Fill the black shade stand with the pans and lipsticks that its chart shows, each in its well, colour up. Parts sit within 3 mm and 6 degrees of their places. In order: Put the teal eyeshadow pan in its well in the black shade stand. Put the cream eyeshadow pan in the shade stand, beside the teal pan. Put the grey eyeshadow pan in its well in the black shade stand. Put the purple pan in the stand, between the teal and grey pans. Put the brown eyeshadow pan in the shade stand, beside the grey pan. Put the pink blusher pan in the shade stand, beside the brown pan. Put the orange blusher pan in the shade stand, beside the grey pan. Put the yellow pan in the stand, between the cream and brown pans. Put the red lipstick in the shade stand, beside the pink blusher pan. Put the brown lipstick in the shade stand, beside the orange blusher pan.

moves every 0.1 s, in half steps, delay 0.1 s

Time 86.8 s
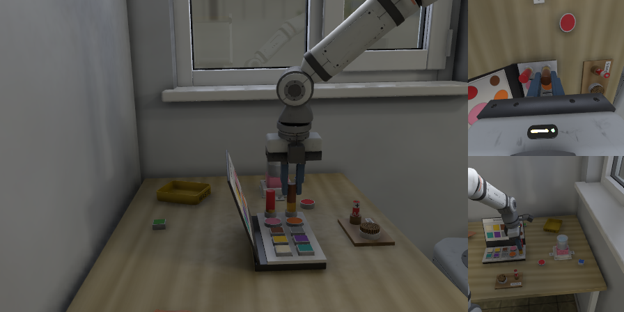C515 R529577455500599513600500502019e602466425

R500510500
hold
R501500498
hold
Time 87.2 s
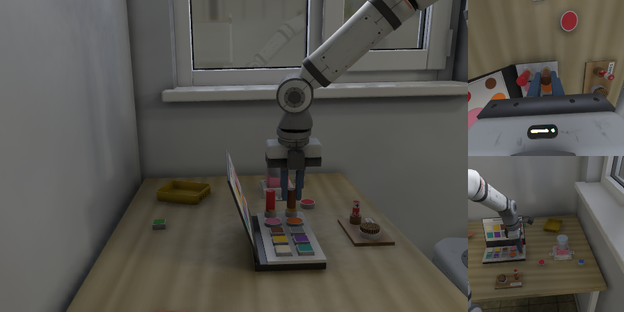C515 R529580455500599513600500503019e600466426

hold
R498498499500500500510
R498498499500500500507
hold
R501500498
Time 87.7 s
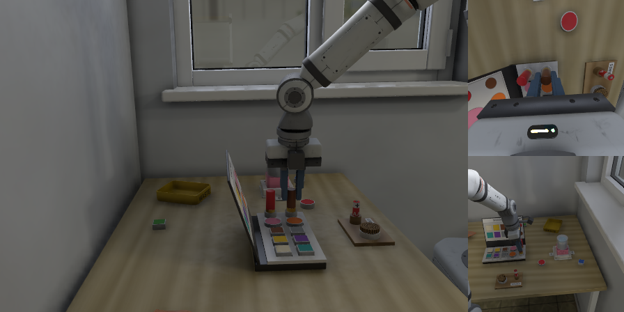C515 R529580455500599513600500503024e601466426

hold
hold
hold
hold
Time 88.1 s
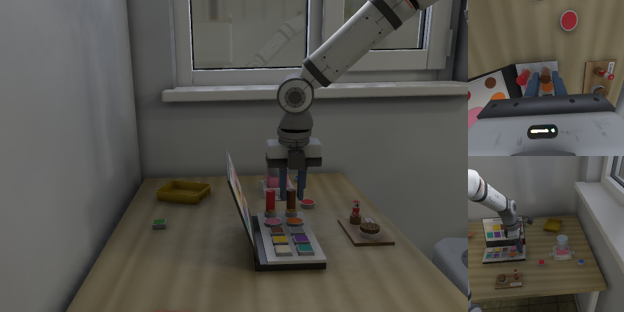C515 R529580455500599513600500503026e601466426

hold
hold
hold
hold
R500488500
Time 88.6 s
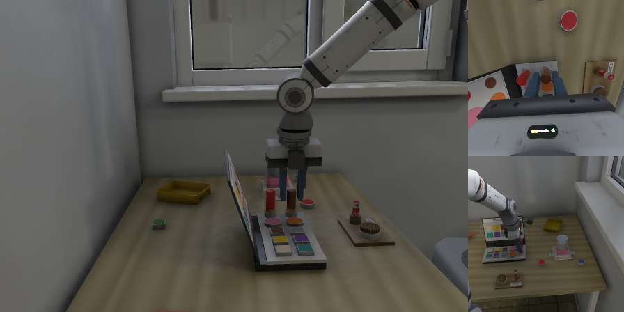C515 R529580455500599513600500503026e601466426

R500474500
R506452499500498500500
R515436493500492500540
R531428481500482500540
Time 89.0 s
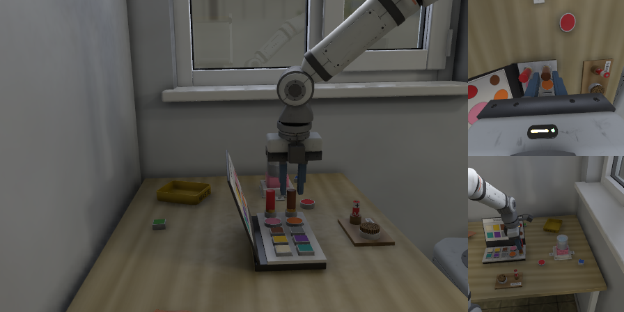C515 R529575455500599513600500503026e604465425

R545430469500472500540
R551438461498466499540
R549446457498464499540
R546452454498462499540
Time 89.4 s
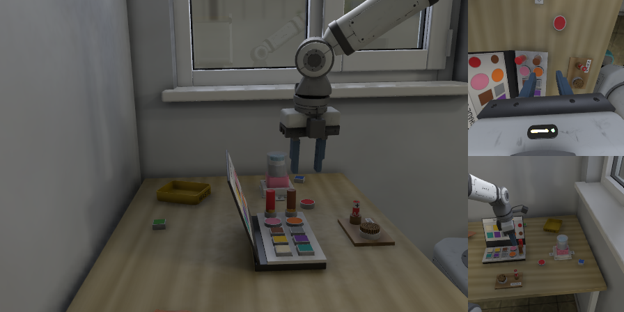C515 R537561449497599513598500520044e619462420

R543452452500464500540
R531450458500466500540
R514452471498472499534
R496468492498480499500
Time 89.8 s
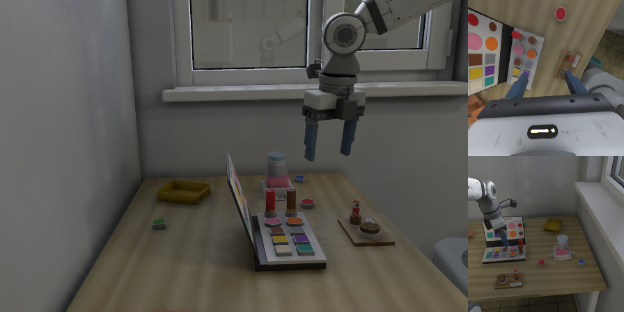C515 R546552440494599512590500543080e635462416

R485488507498488499500
R487498511500494500500
R494500505
hold
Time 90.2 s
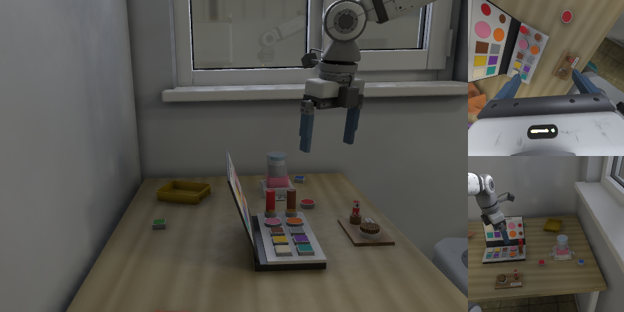C515 R544547440494599510585500553105e635462416

hold
hold
hold
hold
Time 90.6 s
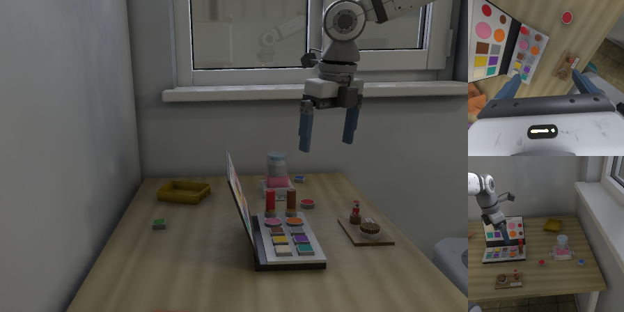C515 R544547440493599510585500553105e635462416

hold
hold
hold
hold
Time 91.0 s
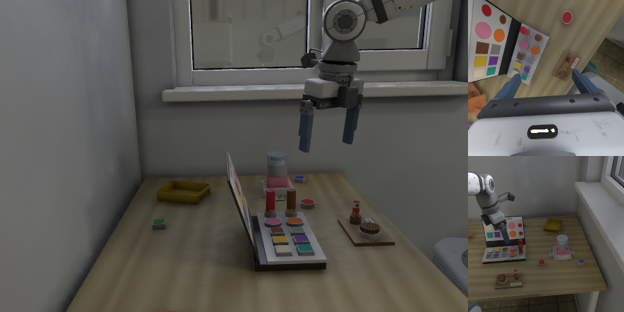C515 R544547440493599510585500553105e635462416

done
